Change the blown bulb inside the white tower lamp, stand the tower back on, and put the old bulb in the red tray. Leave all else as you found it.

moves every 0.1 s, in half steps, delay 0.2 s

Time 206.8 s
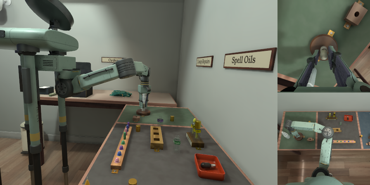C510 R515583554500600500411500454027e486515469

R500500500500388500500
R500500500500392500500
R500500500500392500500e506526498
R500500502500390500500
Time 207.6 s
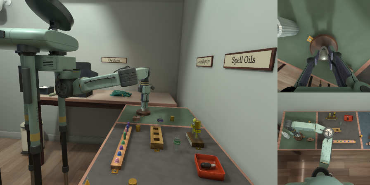C510 R515583555500600500556500417027e489525468

R500500500500390500500
R500502498500390500500
R500500500500388500500
R500500500500390500500
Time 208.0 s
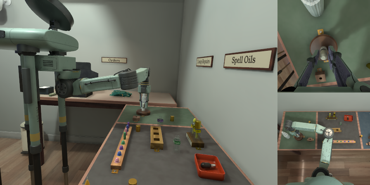C510 R515583554500600500599500485027e490529468

R500500502500388500500
R500500500500390500500
R500500500500392498500e502516500
R500500500500390498500
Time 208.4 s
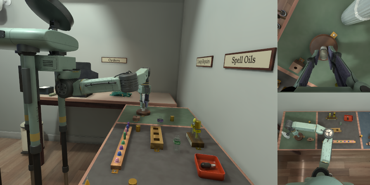C510 R515583554500600500576500565027e490532468

R500500500498392500500
R500500500498390500500
R500500500500392500500
R500500500500388500500
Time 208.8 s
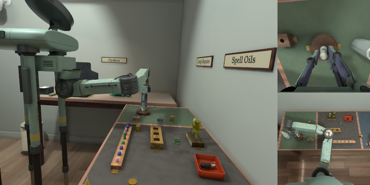C510 R515583554500600500514500599027e491535468

R500500500500394500483
R500500500500416500500
R500500500500448500500
R500500500500490500500
